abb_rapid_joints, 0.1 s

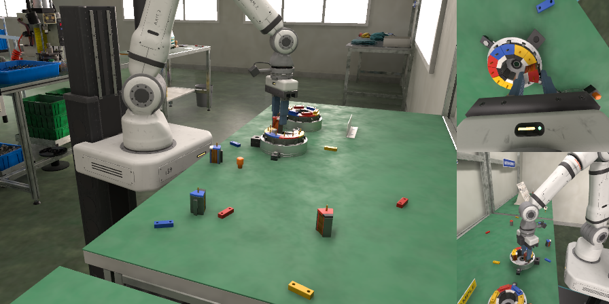R joints -36 11 127 0 43 161, 378 226 80, 0 0 -100, -82 57 0, 33. Torso joints 444. Base. Camera 848 -796 389, -50 79 -35, 84 54 1
MoveAbsJ [-35.6,10.8,126.6,-0.2,42.8,160.7], vmax, fine, tool0;
g_MoveTo 33.4;
Set_torso [444.0];
Set_base [0.0,0.0,0.0];

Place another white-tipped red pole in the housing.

MoveAbsJ [-35.5,10.9,126.8,-0.2,42.4,160.6], vmax, fine, tool0;
g_MoveTo 0.0;
Set_base [0.2,0.0,0.0];
